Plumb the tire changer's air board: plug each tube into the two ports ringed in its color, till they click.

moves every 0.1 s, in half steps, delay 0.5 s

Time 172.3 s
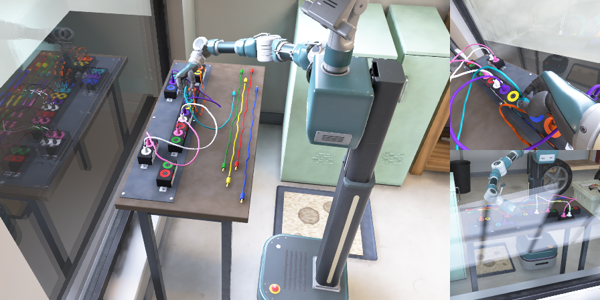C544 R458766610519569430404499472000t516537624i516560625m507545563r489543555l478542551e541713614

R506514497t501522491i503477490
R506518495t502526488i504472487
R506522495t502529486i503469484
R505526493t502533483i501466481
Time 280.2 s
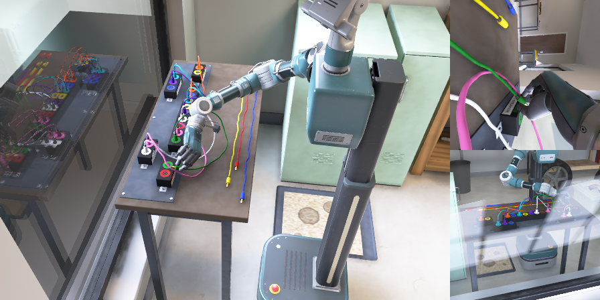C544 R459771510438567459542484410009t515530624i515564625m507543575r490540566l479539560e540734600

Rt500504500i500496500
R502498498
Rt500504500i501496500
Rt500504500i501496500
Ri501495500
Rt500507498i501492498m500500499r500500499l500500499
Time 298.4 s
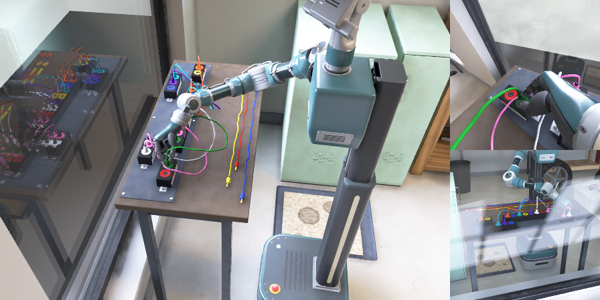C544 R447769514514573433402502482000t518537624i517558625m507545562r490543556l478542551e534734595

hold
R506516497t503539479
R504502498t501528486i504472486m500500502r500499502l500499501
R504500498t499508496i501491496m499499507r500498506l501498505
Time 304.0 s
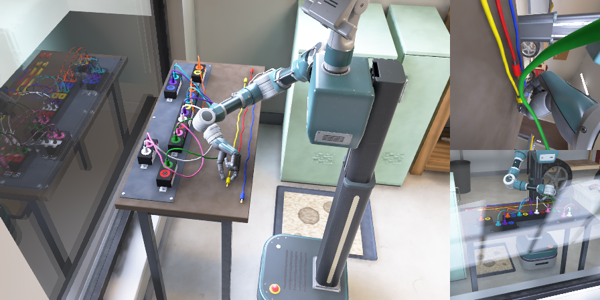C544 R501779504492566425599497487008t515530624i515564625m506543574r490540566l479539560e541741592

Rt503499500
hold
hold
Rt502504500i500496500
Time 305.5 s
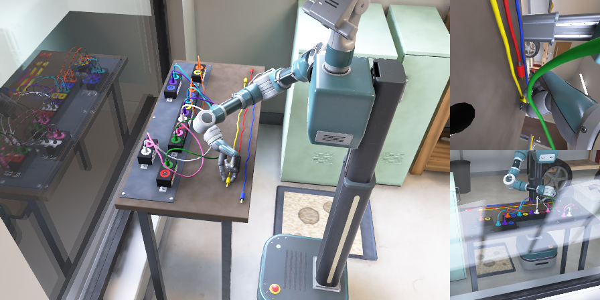C544 R501781504492565424599497487002t514535625i515562626m506543574r490540566l479539560e540742592

Rm500500497r500500497l500500498
Rm500500497r500500497l500500498
hold
R498504496t507517493i504477490m501500500r500501500l501500500
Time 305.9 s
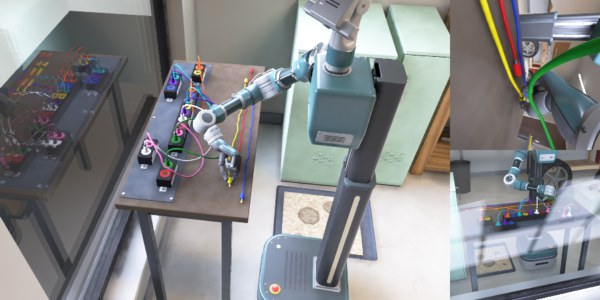C544 R502780503493565424599496487000t511539623i520560626m506543571r490540563l479539557e540741592

R498498498t506502499i501492497m500500502r500501503l500500502
R498496498t505492501i499502499r500500503l500499505
R500496498502500502500t505492501i499504499m500500502
Rt503494501i499505500m500500502r500500502l500499503
Ri499503500m500500502r500500502l500500502
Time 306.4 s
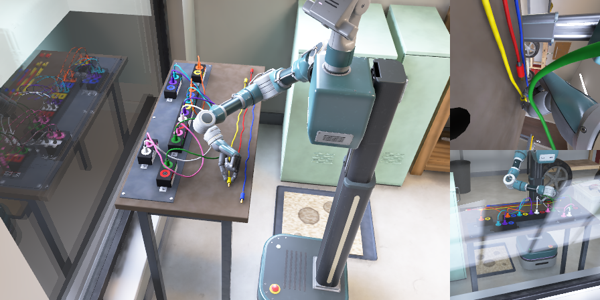C544 R502780504493565424599496487000t509539623i516560626m506544567r490540559l479540554e540742592

Rt500499500m500500502r500500502
Rt499501500m500500502r500500502
Ri500499500m500500502
Rm500500502
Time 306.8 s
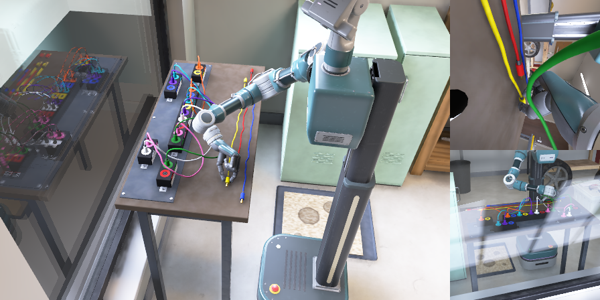C544 R501780504492566425599497487006t514532624i515561625m506544569r490540562l479539558e540741592

hold
R498500498500496504500
R494502497501492506500
R496506496500492504500
R500510496
R502508498
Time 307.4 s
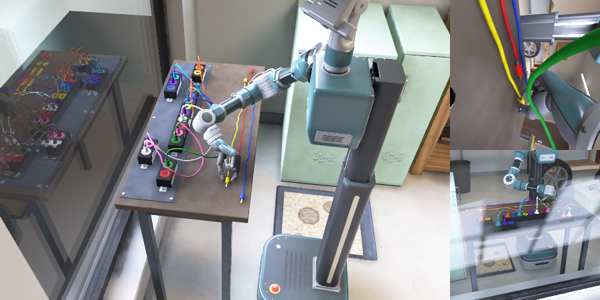C544 R501780504492566425599497487009t515530624i515564625m507543574r490540566l479539560e540741592

hold
Rt501500500
hold
hold
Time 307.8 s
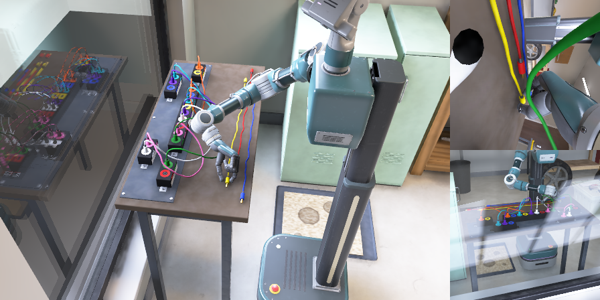C544 R500781504494566425600500491008t514530624i515563625m507543574r490540566l479539560e539741591

Rt501505500i501496500
hold
Rt501505500
Rt501505500i501494500
Rt501505500
Rt501501500
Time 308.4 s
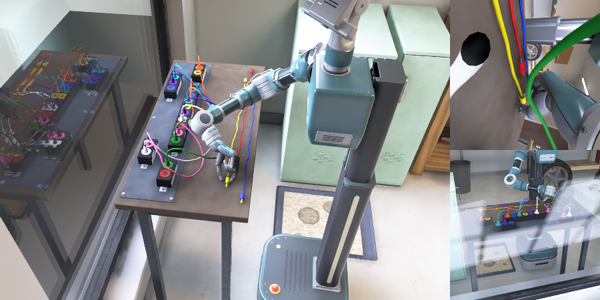C544 R500781504494565425600500492008t514530624i515563625m507543574r490540566l479539560e538741591

Rt501512496i502487496m500500499r500500499l500500499
Rt502523491i504476490m500500497r500500497l501500497
Rt504530487i506469486
Ri506469486m500500497r500500497l501501497
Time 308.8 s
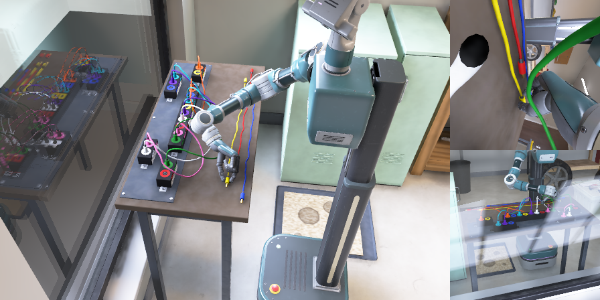C544 R500780504494565425600499492003t515535625i515562626m507544574r490540566l479539560e538741591

Rm500500497r500500497l501500497
Rm500500497l500500498
Rm500500497r499500497l500500498
hold
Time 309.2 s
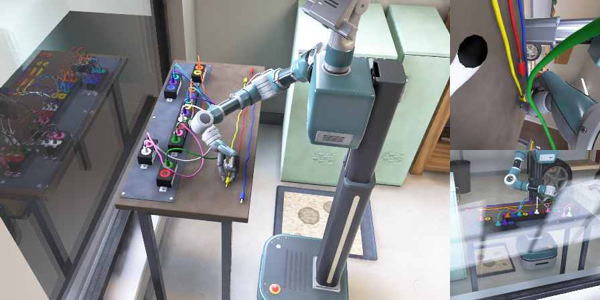C544 R501780504494565425600499492000t514538624i515561626m507544572r491540564l479539558e538741591

Rm500500497r500501497l500501498
R500504498
R500496498m500500497l500501498
R502476498502502500500
R502448498502504500500t503525489i505472488m500501498r499501499l500501499
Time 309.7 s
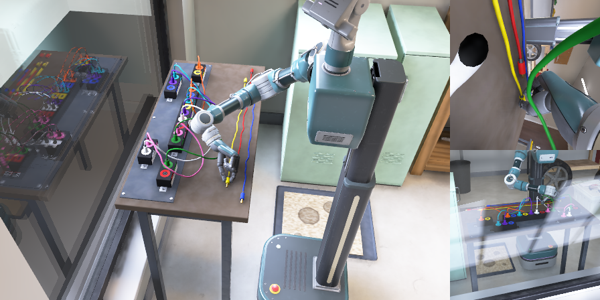C544 R500780504494565425600499492000t514539624i515561626m507544568r490540559l479540554e538741591

R504420498508514499500t502517494i503480493l500501499
R506398495518530498500t502513495i503484494r500501499
R507386493524544496500r500502499
R505384493525550492500t502514495i503483494e483450534
R502390498527550487500t502516495i502483494
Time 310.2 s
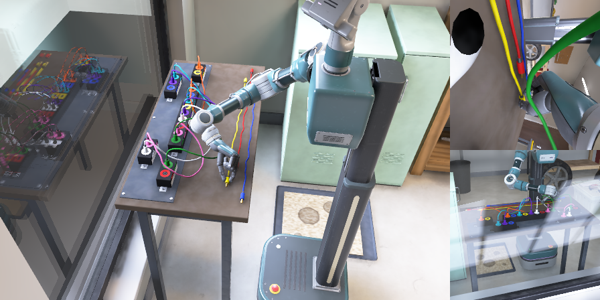C544 R500779504494566425600499491000t515538624i516560626m507544564r491541557l478541552e538741591

R498396504527550485500t502519493i502480492
R492410517525550484500t503522492i503477491
R483430536522552482500t503525490i504475489
R473454553520552480500t503523491i504477491
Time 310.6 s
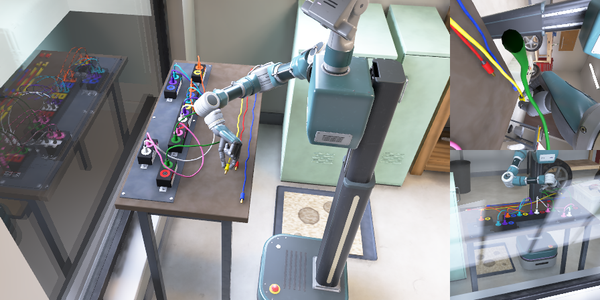C544 R500760504482574435596500473001t515537625i517560626m507545563r490542556l478542551e537735597

R468476565518550480500t502515495i502485495m500500499
R465492572518550476500i500484494
R463498572518550474500t505514495
R463498570514550475500
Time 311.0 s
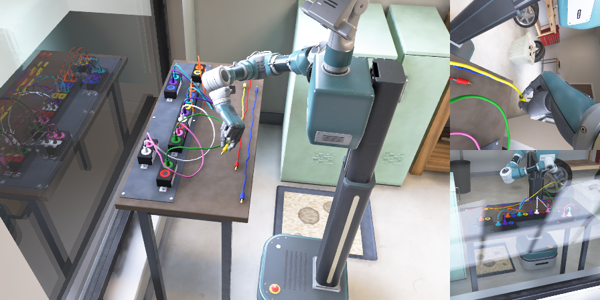C544 R499740506470586459581500442000t514537625i516559626m507545563r490543555l478542551e531724602

R463498570512550475500
R465498572509550473500
R465500574507550471500
R463500572503550472500e520478520
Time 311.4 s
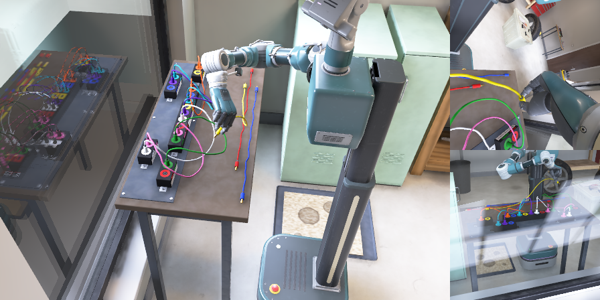C544 R493734520473594481556499417000t513537624i517560626m507545562r490543555l478542551e533716608

R463498574501550472500
R463498574499550472500
R463500576497550472500
R461500578495550472500
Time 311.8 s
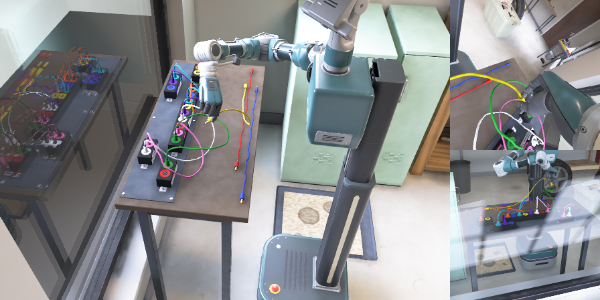C544 R486734536488599497523500403001t515536625i516559626m507545562r490543555l478542551e537711613

R462500580491550473500
R464498580490550475500
R464500584488550475500
R462500586486550477500
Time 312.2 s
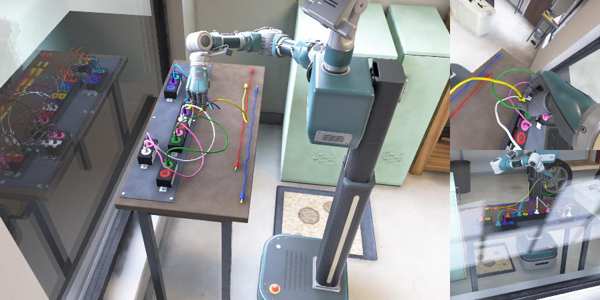C544 R479734551508600498488499401001t516536625i516559626m507545562r490543555l478542551e541707616

R460502588482550478500
R461502592480550480500
R461506594478550482500t502517494m500500501e498492500
R468528585478550484500t502520493i503481493e502502500
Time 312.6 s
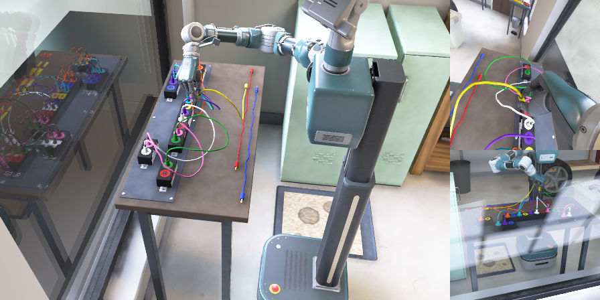C544 R471734567525596487454500411001t516536625i516559626m507545562r490543555l478542551e543706618

R476564567479548486500t502523491i503478491
R488590539481538490500t503525490i503475489
R495594515489524495500t503522492i503478491
R500580502496510498500t504525490i504476489
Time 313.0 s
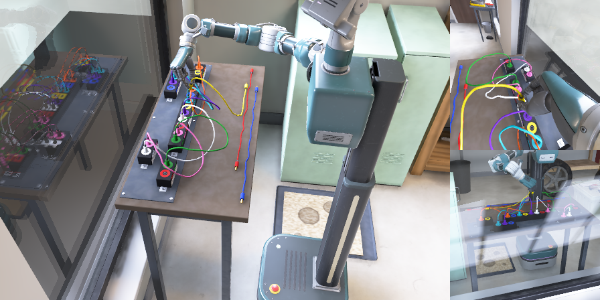C544 R463734585532588464426500433001t515536625i516559626m507545562r490543555l478542551e544706619

R502562496t504522491i504478491
R504542496t503515495i503485495m500500499
R504526496t502515495
R504514500t501515495
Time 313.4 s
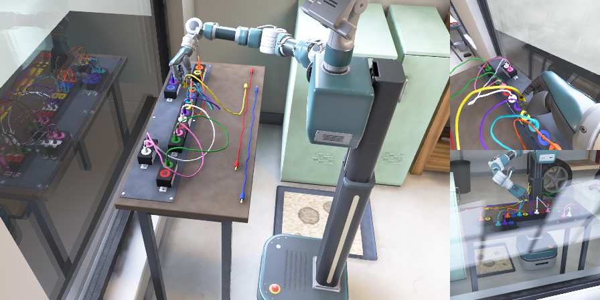C544 R457745599526577442408500460000t514537625i516559626m507545563r490543555l478542551e545709618

R502506500
R502502498
R502502496
Rt502517495i502483494m499500501
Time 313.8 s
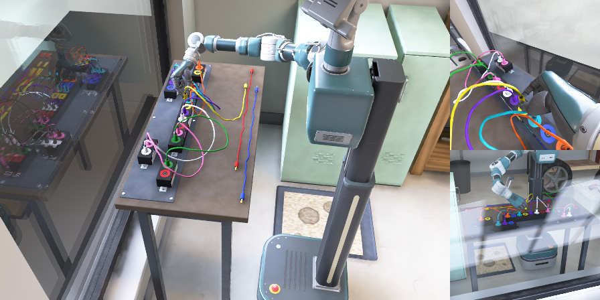C544 R457758599524576439407500464001t515537625i516559626m507545563r490543555l478542551e545715616

Rt502520493i503480492
Rt502522492i503478491
Rt503525490i503475489
Rt503527488i501472487
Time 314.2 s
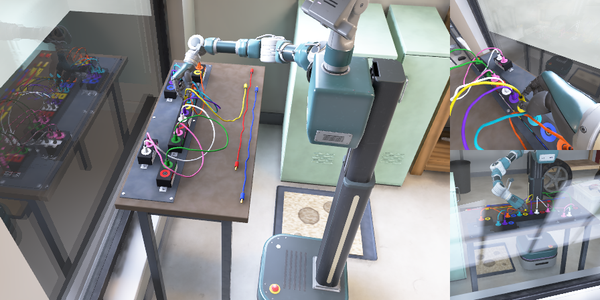C544 R457760599523576439407500464001t515536625i517560626m507545562r490543555l478542551e545715615

Rt504525489i503474488
Rt503517494i503482494m500500499
R502496498t502515495i502485495
hold
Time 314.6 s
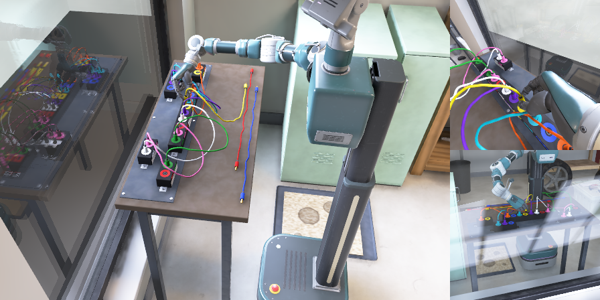C544 R457761599524576439407501464000t515537625i519559626m506545563r490543555l478542551e545716615

Ri503484494
hold
hold
hold
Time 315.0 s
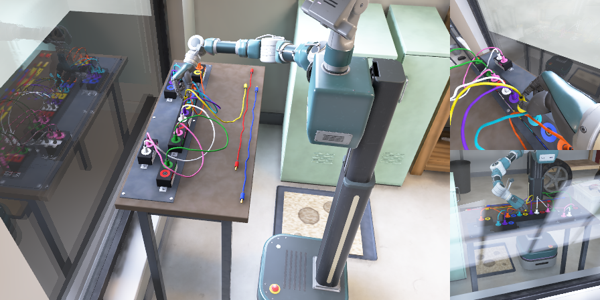C544 R457761599524576439407501464000t514537625i516559626m506545563r490543555l478542551e545716615

hold
hold
hold
R504504498496500496500
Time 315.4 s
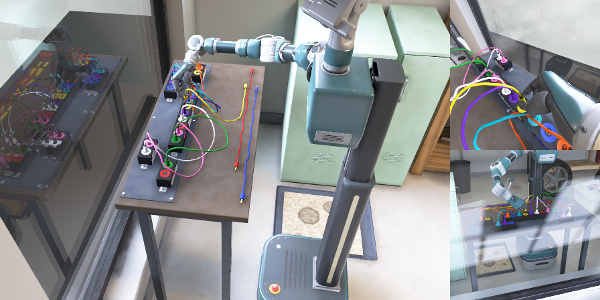C544 R457761599524576439407500464001t514537625i516560626m506545562r490543555l478542551e545716615

R504508500489500493500
R504510500487500491500
R504508502489500491500
R504506500t502518493i502481493m500500501
Rt502521492i503479492
